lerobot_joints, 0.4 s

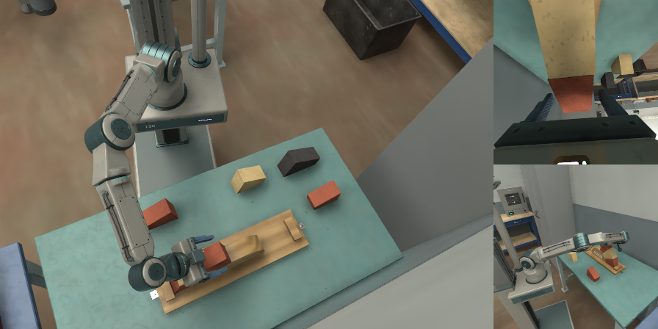R joints 28 68 51 56 6 81 -102, 690 80 201, -19 78 -60, -97 -23 2, 88. Torso joints 536. Base. Camera 895 12 1234, -40 18 -90, 20 97 11
{"j1.pos": 28.2, "j2.pos": 68.0, "j3.pos": 50.6, "j4.pos": 55.6, "j5.pos": 6.1, "j6.pos": 81.1, "j7.pos": -102.2, "grip.pos": 80, "t1.pos": 536.3, "forward.pos": 0.0, "left.pos": 0.0, "turn_left.pos": 0.0}

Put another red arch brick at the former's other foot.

{"j1.pos": 27.0, "j2.pos": 58.0, "j3.pos": 49.2, "j4.pos": 62.8, "j5.pos": 12.2, "j6.pos": 77.0, "j7.pos": -81.8, "grip.pos": 80, "t1.pos": 536.2, "forward.pos": 0.0, "left.pos": 0.0, "turn_left.pos": 0.0}
